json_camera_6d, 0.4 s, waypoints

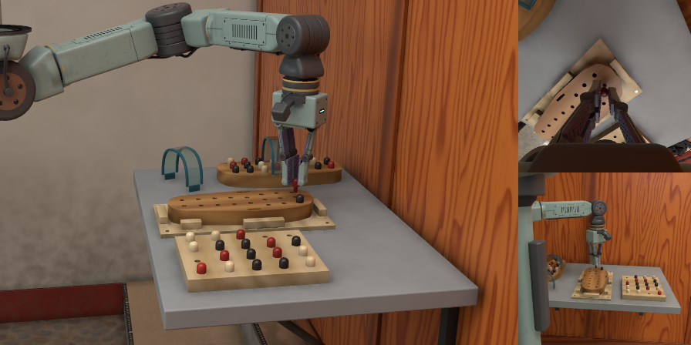R 67 3 1345, -3 96 29, 87 17 -46, 11. Camera 465, 3 -96 -29
{"arm": {"position": [0.067, 0.003, 1.345], "rotation": [0.492, -0.236, 0.838, 0.870, 0.165, -0.464], "gripper": 0.011}}

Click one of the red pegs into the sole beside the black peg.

{"arm": {"position": [0.067, 0.007, 1.346], "rotation": [0.491, -0.236, 0.838, 0.870, 0.165, -0.464], "gripper": 0.000}}
